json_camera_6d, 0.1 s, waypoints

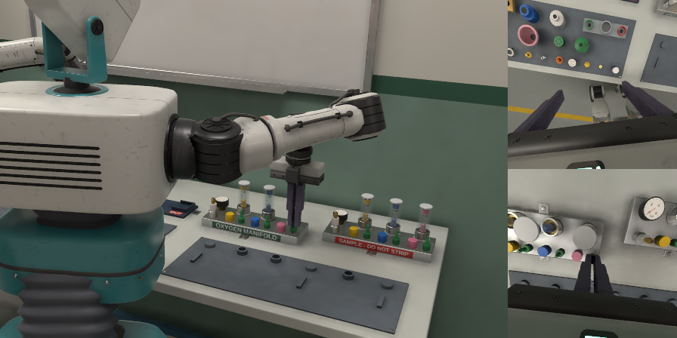R 105 135 1441, -3 94 34, 92 16 -36, 6. L -417 -26 1296, -3 94 34, 100 6 -7, 128. Base. Camera 1435, 3 -94 -34
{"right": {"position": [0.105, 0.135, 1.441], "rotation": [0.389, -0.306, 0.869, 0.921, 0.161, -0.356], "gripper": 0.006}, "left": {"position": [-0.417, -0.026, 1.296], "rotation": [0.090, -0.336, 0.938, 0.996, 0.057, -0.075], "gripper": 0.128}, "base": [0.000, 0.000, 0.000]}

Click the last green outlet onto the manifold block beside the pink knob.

{"right": {"position": [0.104, 0.152, 1.447], "rotation": [0.389, -0.306, 0.869, 0.920, 0.162, -0.356], "gripper": 0.000}, "left": {"position": [-0.417, -0.026, 1.296], "rotation": [0.090, -0.336, 0.938, 0.996, 0.057, -0.075], "gripper": 0.128}, "base": [0.000, 0.000, 0.000]}
